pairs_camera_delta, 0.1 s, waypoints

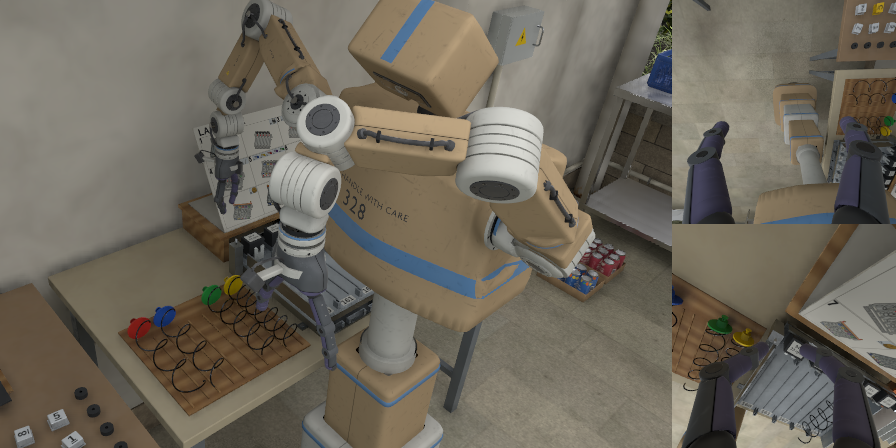R -289 -54 1670, -9 83 55, 29 -51 81, 36, tips 0 -26 146, 0 26 146. L -58 149 876, -9 83 55, -69 -45 57, 126, tips 0 75 146, 0 -74 147. Base. Camera 1105, 9 -83 -55

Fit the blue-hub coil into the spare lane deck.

R: position x=+0 y=+0 z=-1 rotation rx=-0.2 ry=+0.2 rz=-0.2 grip=+1 thumb thumb_x=+0 thumb_y=+0 thumb_z=+0 index index_x=+0 index_y=+0 index_z=+0 | L: position x=+0 y=-1 z=+0 | base forward=+0 left=+0 turn_left=+0.2
